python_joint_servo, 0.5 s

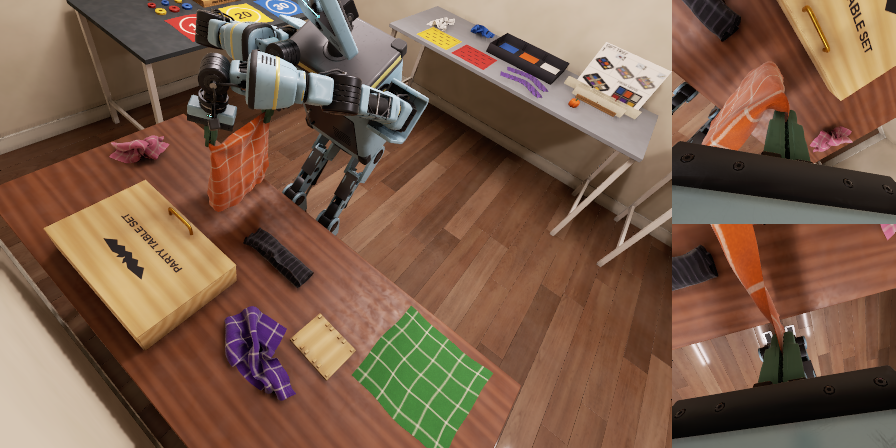R joints 135 10 -79 100 105 -109 93, 408 -10 323, 10 -15 -98, -2 -99 14, 2. L joints 146 -3 -115 47 131 -85 84, 611 -10 329, 6 -12 -99, 64 -76 13, 2. Torso joints 403. Base. Camera 1074 667 1005, -57 -29 -76, -63 75 19
right.servo_j([2.360, 0.178, -1.379, 1.754, 1.830, -1.899, 1.629])
right.gripper.move(0.002)
left.servo_j([2.547, -0.045, -2.010, 0.819, 2.284, -1.485, 1.464])
left.gripper.move(0.002)
torso.move(0.403)
base.move(0.000, 0.000, 0.000)

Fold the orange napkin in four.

right.servo_j([2.486, 0.263, -1.592, 1.829, 1.928, -1.839, 1.565])
right.gripper.move(0.004)
left.servo_j([2.467, -0.086, -1.953, 0.759, 2.325, -1.376, 1.456])
left.gripper.move(0.000)
torso.move(0.404)
